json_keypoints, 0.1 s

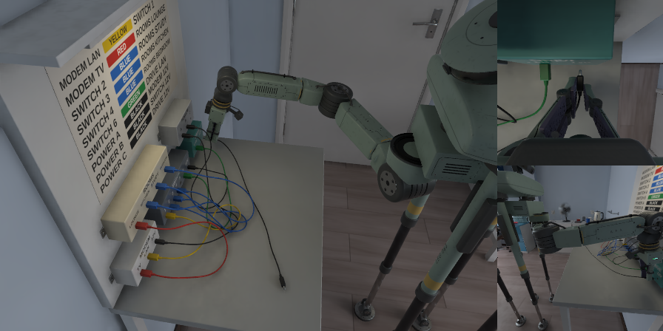R 837 -278 85, 27 0 -96, 0 -100 0, 11. Base. Camera 530 758 894, 12 -74 -67, -99 -16 0
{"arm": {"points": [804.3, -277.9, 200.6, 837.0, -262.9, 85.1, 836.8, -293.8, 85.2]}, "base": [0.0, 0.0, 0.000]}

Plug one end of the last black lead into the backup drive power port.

{"arm": {"points": [808.4, -278.2, 200.6, 841.1, -268.7, 85.1, 841.0, -288.7, 85.2]}}
